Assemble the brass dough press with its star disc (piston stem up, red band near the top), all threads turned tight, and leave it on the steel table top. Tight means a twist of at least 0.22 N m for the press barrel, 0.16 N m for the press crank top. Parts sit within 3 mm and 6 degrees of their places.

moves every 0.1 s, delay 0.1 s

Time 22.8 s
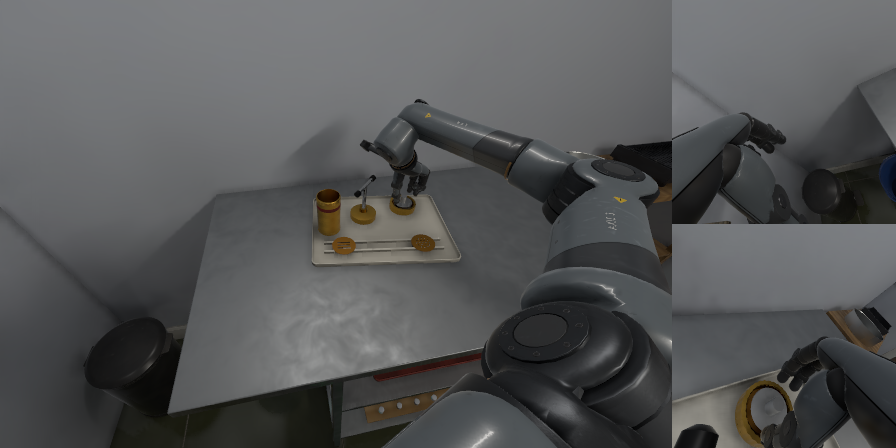C543 R549613407500600500577500564057t517511623i527584625m506585624r487540566e587557323 L389551312500600500552500415096t517513622i529394623m506393625r482393621e377553219 E468542

R494455498500499500500t500492500
R487453494500498500500
R474462489500497500500i500501500
R461475484500497500500
R452488481500496500500
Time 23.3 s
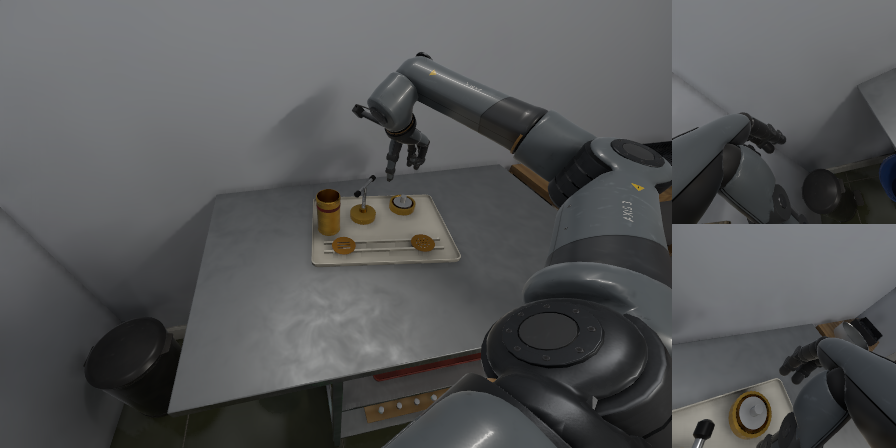C542 R540592404500600500575500566077t516500623i528593625m506594624r487540566e586550324 L389551313500600500552500415096t517513622i529394623m506393625r482393621e376553219 E468542

R450495480499495500500
R451499479499495500500
R451499479500495500500
R450499479500495500500e473496514
R451498479500496500500e472488513
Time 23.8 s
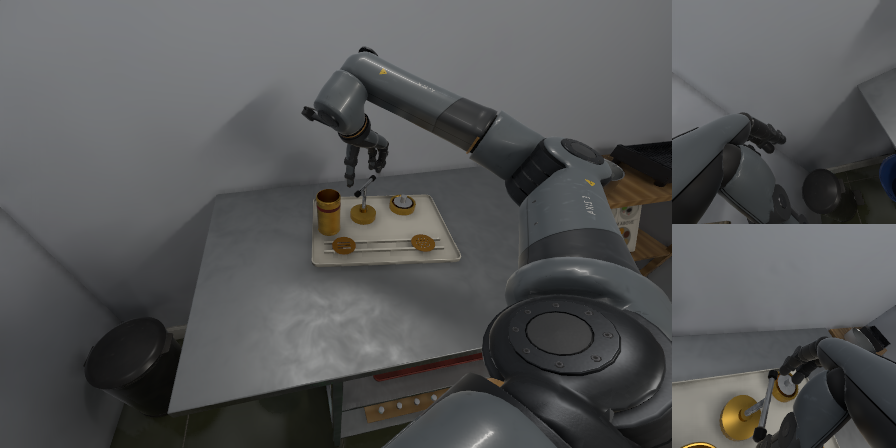C542 R514589392500600500569500572077t516500624i528593625m506594624r487540566e576553330 L389551312500600500552500415096t517513622i529394623m506393625r482393621e376553219 E468542

R456499481500496500500e473487511
R464502485500496500500e477489508
R478507491e485496505
R491510496e494501502
R498509498
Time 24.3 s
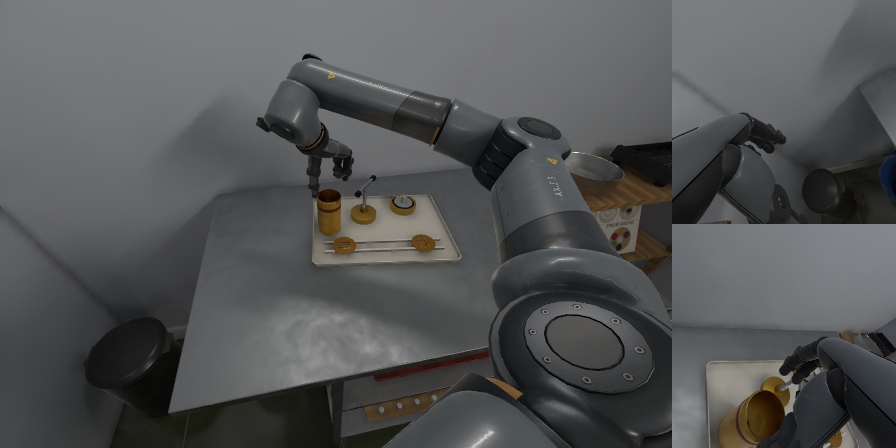C542 R496591385500600501565499576077t517500624i528593625m506594624r487540566e564548335 L389551313500600500552500415096t517513622i529394623m506393625r482393621e377554219 E468542

hold
R500500500
hold
R500501500
R501505500
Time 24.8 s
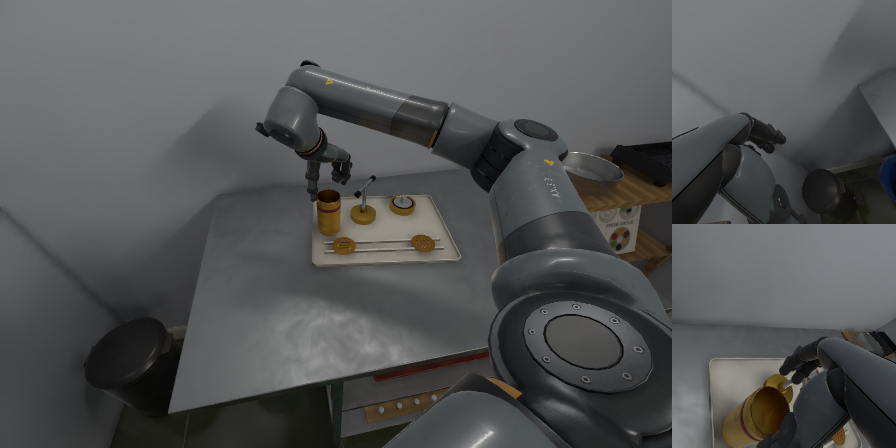C542 R495592385500600500565500576077t517500624i528593625m506594624r487540566e563549336 L389551313500600500552500415096t517513622i529394623m506393625r482393621e377553219 E468542

R502511499
R502515499
R501517500t500503500i500497500m500497500
R500516500t500509500i499491500m500491500
R500513500t500512500i499487500m500488500
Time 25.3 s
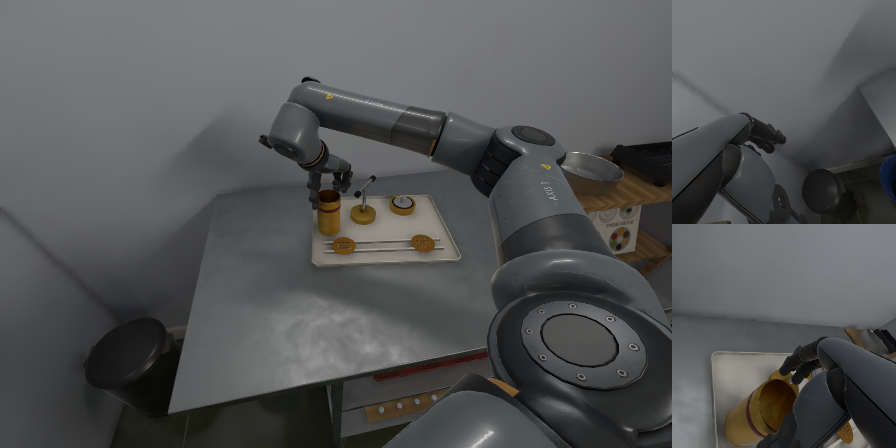C542 R496600384500600500565500576074t517501624i528592625m506592624r487540566e564551335 L389551312500600500552500415096t517513622i529394623m506393625r482393621e377553219 E468542

R500507499t500512500i499488500m500488500
Rt500506500i500499500m500493500
Rt501505500i500498500m500499500
Rt501515499i499493500m500496499r500500498
Rt502525497i499487499m500491498r500500497
Rm500490498
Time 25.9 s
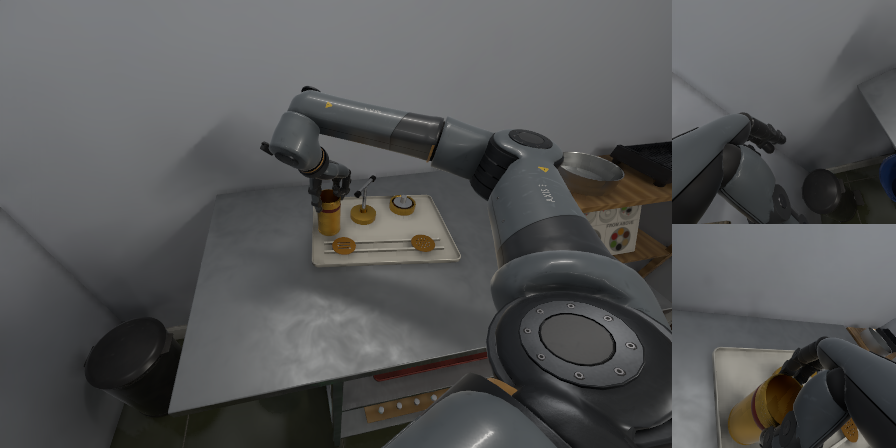C542 R496602384500600500565500576054t517512624i527582625m506582624r487540565e564552335 L389551312500600500552500415096t517513622i529394623m506393625r482393621e377553219 E468542

Rt502527495i499484498m500487497r500500497
Rr500500497
hold
Ri499484498r500500497
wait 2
R501494501r500501498
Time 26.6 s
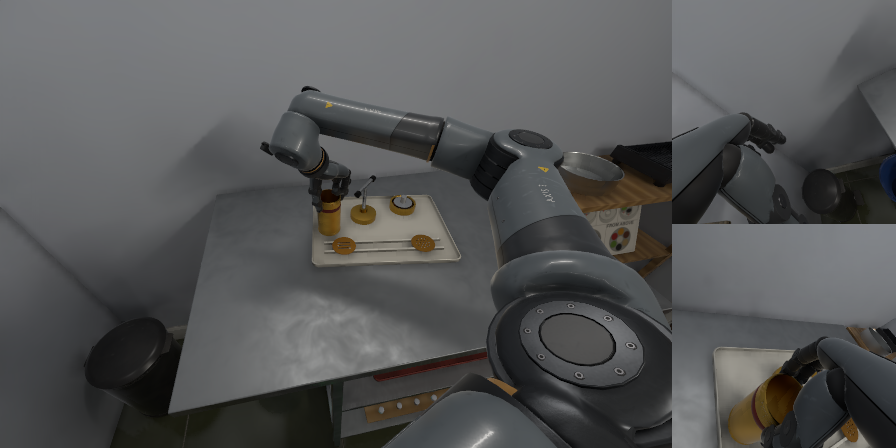C542 R496602384500600500565500576052t516513624i527582625m506581624r487540560e564552335 L389551313500600500552500415096t517513622i529394623m506393625r482393621e377553219 E468542

R502487500
R505476497
R511469491r500501499
R523473483
R535482478
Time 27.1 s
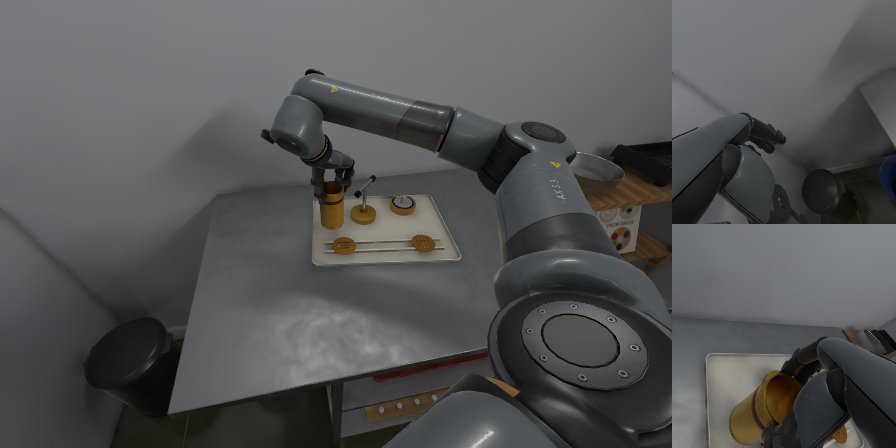C543 R498594383500600500565500576052t516513624i527582625m506581624r487541558e567549334 L389551312500600500552500415096t517513622i529394623m506393625r482393621e377553218 E468542

R543490480499500500500r500501499
R547493485
R547494496
R548494507
R547493515
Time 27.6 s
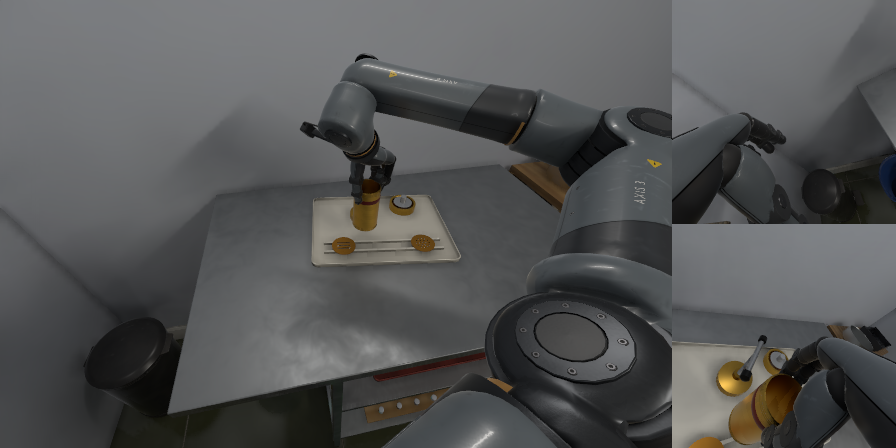C543 R520588375500600500565500576052t516513624i527582625m506581624r486542556e587540322 L389551312500600500552500415096t517513622i529394623m506393625r482393621e376553219 E468542

R545493521
R541494528
R534494534
R524495540
R514497544
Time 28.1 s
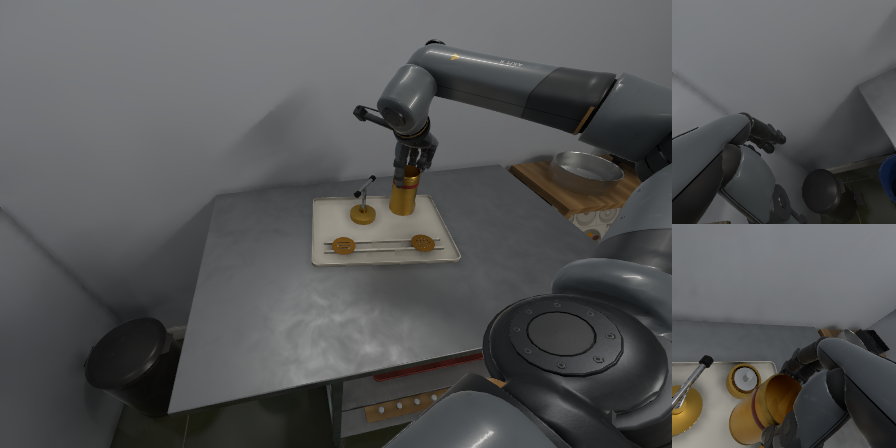C542 R543585388500600499565501576052t516513624i527582625m506581624r486542556e595534311 L389551312500600501552500415096t517513622i529394623m506393625r482393621e376553219 E468542

R508499541
R505501533
R502505520
R500508508
R499506501
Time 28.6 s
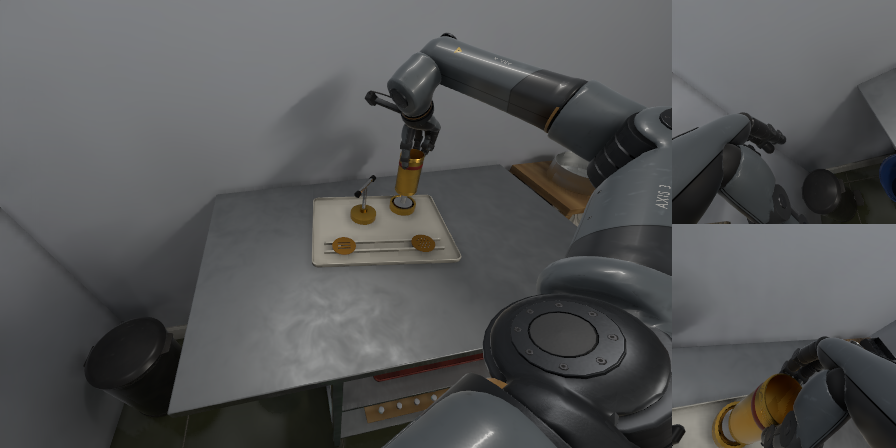C543 R548586406500600499565501576052t516513624i527582625m506581624r486542556e590540319 L389551312500600500552500415096t517513622i529394623m506393625r482393621e377553218 E468542

R499501500
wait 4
R500498499
hold
R500498499
hold
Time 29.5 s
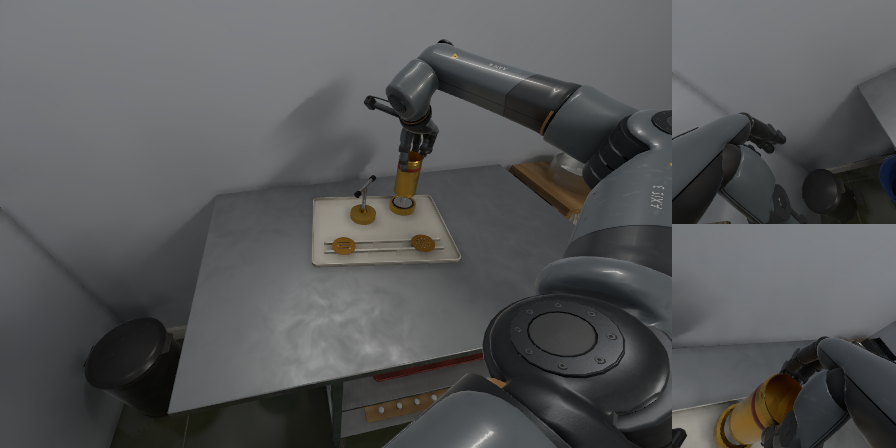C543 R548588407500600500565500576052t516513624i527582625m506581624r486542556e590540319 L389551312500600500552500415096t517513622i529394623m506393625r482393621e377553218 E468542

hold
R500502499
R500507499
R501511499t504526495m500488498
R501513499
R500511499
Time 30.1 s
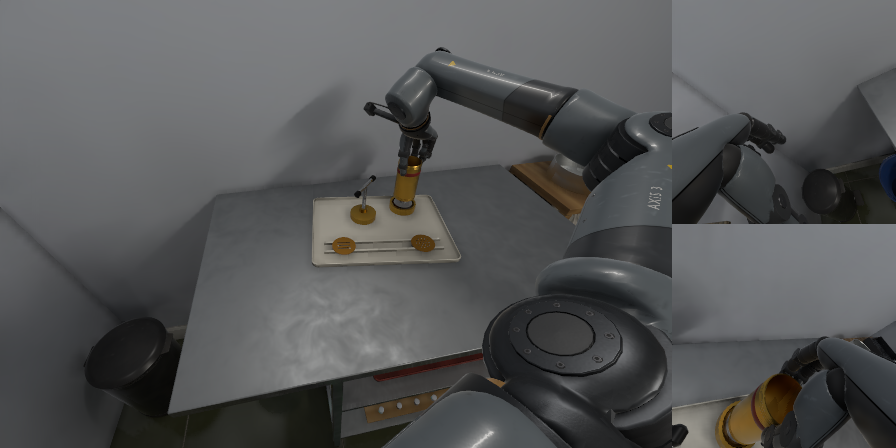C543 R548592407500600500565500576052t517513624i527582625m506581624r486542556e590541319 L389551312500600500552500415096t517513622i529394623m506393625r482393621e377553218 E468542

R500508499
R500504500
hold
hold
R500498499
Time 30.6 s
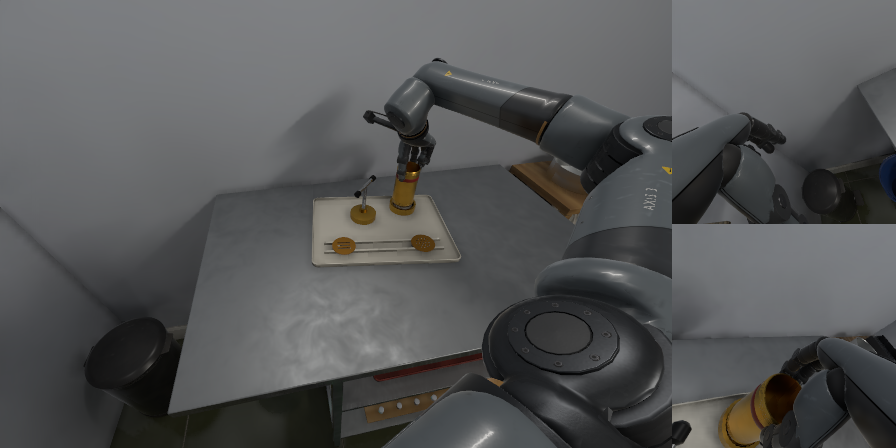C543 R548595407500600500565500576052t517512624i527582625m506580624r486542556e590542319 L389551312500600500552500415096t517513622i529394623m506393625r482393621e377553218 E468542

hold
R501500499
R502501499
hold
hold
